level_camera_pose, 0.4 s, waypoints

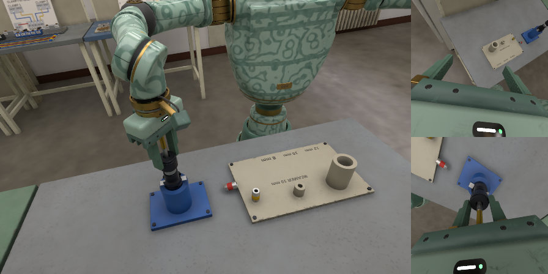R -115 337 363, -1 100 1, -56 0 -83, 39. L 515 140 558, -33 73 -60, -89 -2 46, 110. Base. Camera 1363, -6 62 78, 100 9 0
R471584341499600501444500417039 L629535389467573440411498546110 B500500500

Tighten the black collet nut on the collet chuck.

R471584341499600500400499491000
